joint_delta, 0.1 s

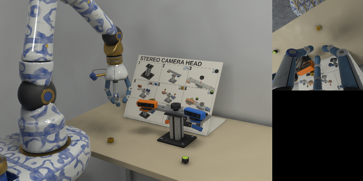R joints 2 9 0 127 0 44 -37, 403 -15 165, 1 0 -100, 83 56 1, 28, tips 0 -22 147, 19 11 147, -20 11 147. Torso joints 536. Base. Camera -533 -855 603, 74 60 -30, 61 -79 -7

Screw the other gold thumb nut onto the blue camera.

R472539505575501393584501i500500500m500500500
